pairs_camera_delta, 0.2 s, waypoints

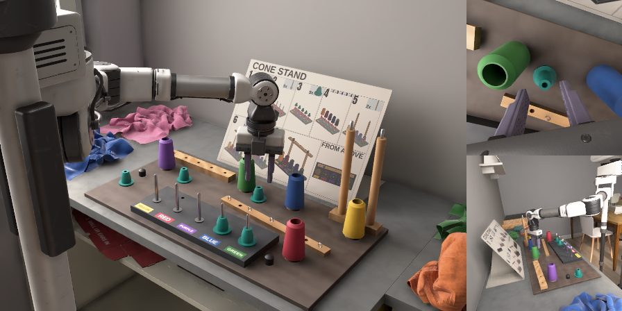R 63 51 1317, -1 90 43, 99 8 -14, 42. Base. Camera 687, 1 -90 -43

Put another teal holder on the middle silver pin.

position x=+0 y=+9 z=+4 | base forward=+0 left=+0 turn_left=+0.0
